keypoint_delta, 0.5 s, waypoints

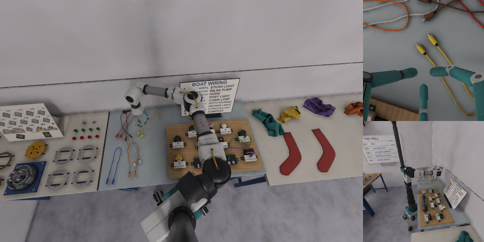R -294 980 486, -2 99 -16, 18 16 97, 25, tips 0 -18 199, 16 9 199, -16 10 200. Base. Camera 1104, 0 89 46, 100 0 0

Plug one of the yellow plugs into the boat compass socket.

R505601520442450433462486422t500500500i500499500m500500500 B500500500
